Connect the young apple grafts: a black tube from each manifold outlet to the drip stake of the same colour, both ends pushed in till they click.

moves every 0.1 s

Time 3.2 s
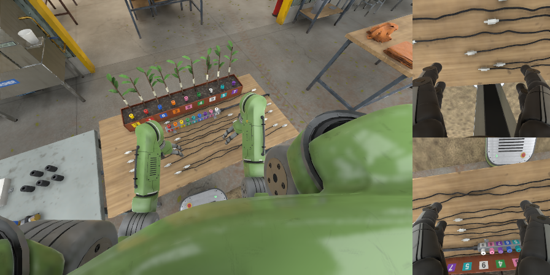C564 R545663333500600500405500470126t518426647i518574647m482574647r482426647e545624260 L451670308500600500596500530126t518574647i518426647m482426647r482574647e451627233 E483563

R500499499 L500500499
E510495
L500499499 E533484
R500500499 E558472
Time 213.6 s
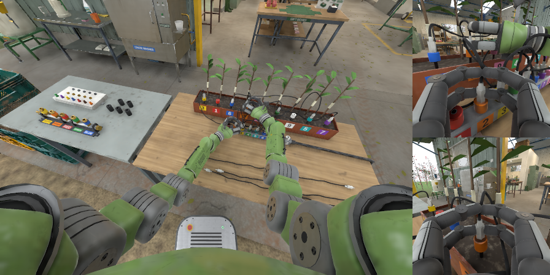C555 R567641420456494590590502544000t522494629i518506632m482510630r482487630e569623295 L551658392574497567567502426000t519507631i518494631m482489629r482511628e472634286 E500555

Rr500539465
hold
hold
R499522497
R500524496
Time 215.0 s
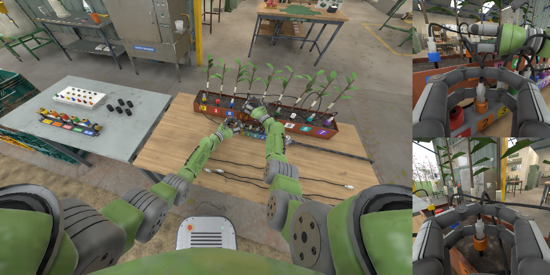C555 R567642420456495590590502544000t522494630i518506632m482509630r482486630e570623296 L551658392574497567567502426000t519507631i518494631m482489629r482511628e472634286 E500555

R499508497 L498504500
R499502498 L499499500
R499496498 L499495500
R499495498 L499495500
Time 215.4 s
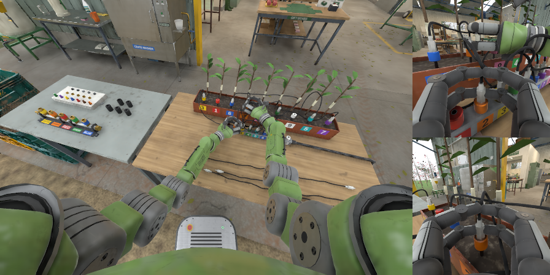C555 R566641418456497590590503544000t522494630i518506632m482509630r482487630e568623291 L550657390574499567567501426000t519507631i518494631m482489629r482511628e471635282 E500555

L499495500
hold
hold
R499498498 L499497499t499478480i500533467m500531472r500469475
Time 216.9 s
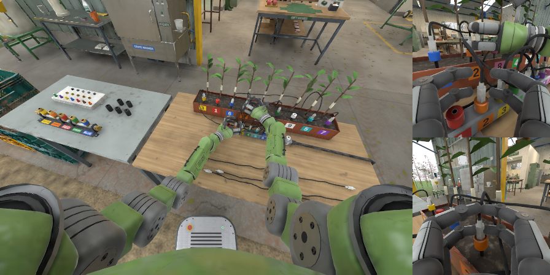C555 R566641418456496590590503544000t522494630i518506632m482509630r482487630e568624291 L550658390574499567567501426024t518520631i518480630m482480631r482520630e471635281 E500555

Rt496523479i500464464m500466469r500536470
Rt496511490i500481483m500481486r500522486
Rt497496499i500507497m500504498r500500498
Rt497484501i500517498m500513500r500491500
Rt499481501i500519498m500514500r500490500
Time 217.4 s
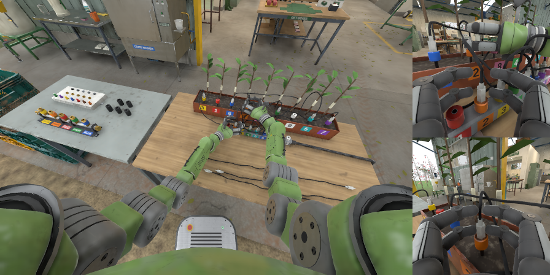C555 R566641418456496590590503544005t519489629i518510630m482514630r482485630e568624291 L550658390574499567567501426024t518520631i518480630m482480631r482520630e471635281 E500555

Ri500515500m500513500r500489500
Rt500496500i500506501m500509500r500496501
Ri500500501m500506500
Rt500502499r500502500 L499499499
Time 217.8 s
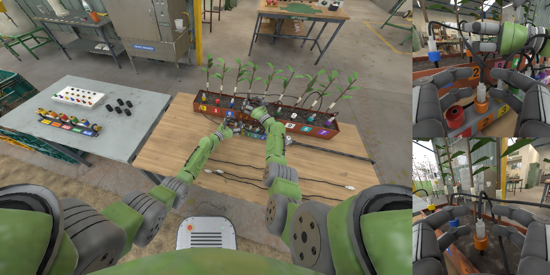C555 R566642418456496590590503544031t519476631i518524631m482527630r482476631e568624291 L550658389574499567567501426024t518520631i518480630m482480631r482520630e471635281 E500555

R503497491t500504500i500496500m500497501r500504500 L494497495
R510493477 L486495487
R514481467m500495500 L479488479500501499500
R514464464502499500500t500499500m500498500 L477477473501502499500
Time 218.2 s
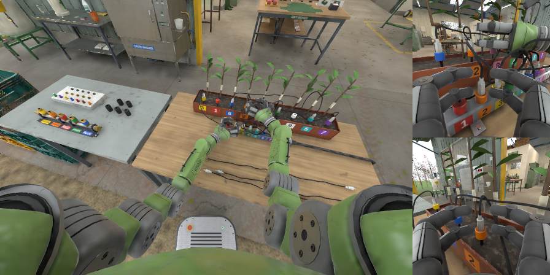C555 R570637408457496590590503543025t518480631i518520631m482523631r482480631e567627283 L544655384575499566566501425024t518520631i518480630m482480631r482520630e466639274 E500555

R513450467t500504497i500491496m500491496r500509496 L482465473501504499500
R513444473501499498500t500500499i500499500m500498500r500501500 L490457478501505499500
R519446477501500494500t500504498i500492497m500492497r500508497 L496451484501505499500
R531453478502501488500t500498502i500504502m500501502r500496502e510485493 L496450488
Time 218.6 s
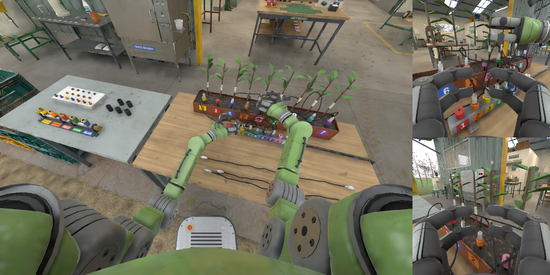C555 R578616398456497590590497544017t518482629i518515629m482517629r482485629e568626275 L540637376579497562562502421024t518520631i518480630m482480631r482520630e462640266 E500555

R543465475502502482500t500499501r500496501 L493449490500501500500e496494495
R550476473502503476500 L490448492500500502500
R553489471500503474500e519490496 L490460490499501506500e499501500
R553492471499503474500m500501500 L494473487498503512500
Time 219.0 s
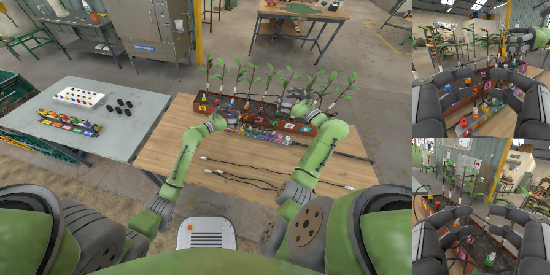C555 R599608387461510592585467540023t518480630i518519631m482519631r482480630e574622272 L537619372579503561561505421024t518520631i518480630m482480631r482520630e460638264 E500555

R553500470497503474500i500501500 L497497484497506518500
R552504470495504474500 L498514483497508520500
R552506469493504474500 L497524482496509520500
R551509467492504475500 L494527481496509519500
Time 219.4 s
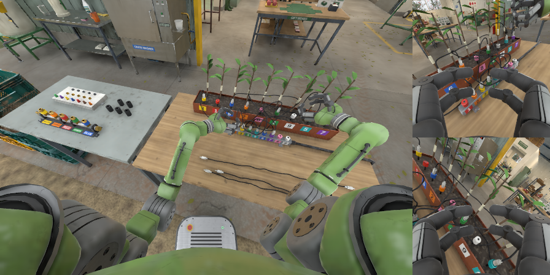C555 R622611374473530592570440540024t518480630i518520631m482520631r482480630e582618270 L536626364581528551549517414024t518520631i518480630m482480631r482520630e460636265 E500555

R550509465491504476500 L490526480497509519500
R548510464490504478500 L485525478497509520500
R546510463489504479500 L479522477496509521500
R545512461487504479500 L473519476496508521500
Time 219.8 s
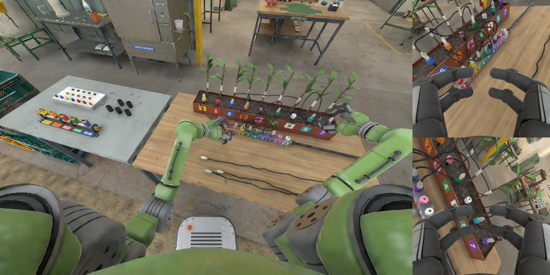C555 R643617359490548587551427546024t518480630i518520631m482520631r482480630e588616267 L529637355575553540532524408024t518520631i518480630m482480631r482520630e459635264 E500555

R543515460486503481500 L468516476497507520500
R541518460484503483500 L463512475498507521500
R539522460483502486500 L462511476498507521500
R536525459482502488500 L464513480497506521500
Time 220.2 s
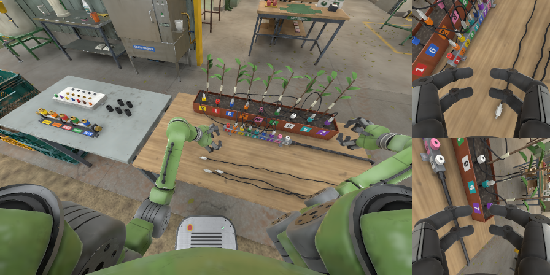C555 R661625342506567574535429561024t518480630i518520631m482520631r482480630e593614264 L514644346559574532515529405024t518520631i518480630m482480631r482520630e457633260 E500555

R533529459480501491500 L469517485495506521500
R530532459479501493500 L474519489494507521500
R527534459479500496500 L479521492493507520500
R524537457478499498500 L482521494492507520500
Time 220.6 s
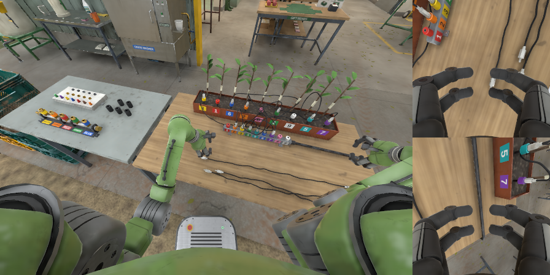C555 R674640324512585552530447580024t518480630i518520631m482520631r482480630e598612263 L502653341538590520499522403024t518520631i518480630m482480631r482520630e457630262 E500555

R520537457477497500500 L485521495492507520500
R517538457475497502500 L489520497492508519500
R513538458475496504500 L491518499492507518500
R510535461477495505500 L493515500492507516500
